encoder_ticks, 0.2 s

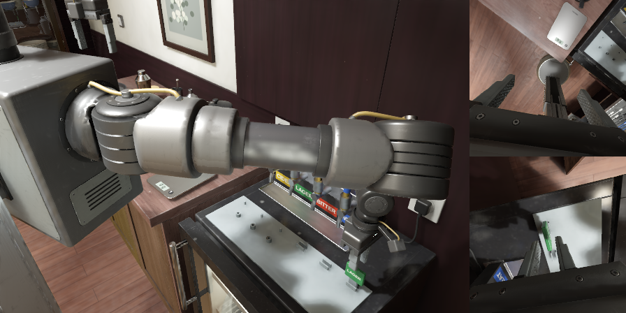R joints 88 74 -121 94 -56 -2 41, 389 -573 108, 0 0 -100, -93 38 0, 27. L joints 169 15 -144 122 -33 54 -172, 383 185 560, 0 0 -100, 0 -100 0, 110. Torso joints 939. Base. Camera -228 -616 766, 72 45 -53, 50 -86 -4
3048,2890,666,3114,1405,2020,2517,27,3975,2220,414,3431,1677,2664,87,110,939,0,0,2048

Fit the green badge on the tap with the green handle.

3007,2871,662,3088,1450,2020,2513,27,3974,2221,414,3435,1678,2660,89,110,940,0,0,2048
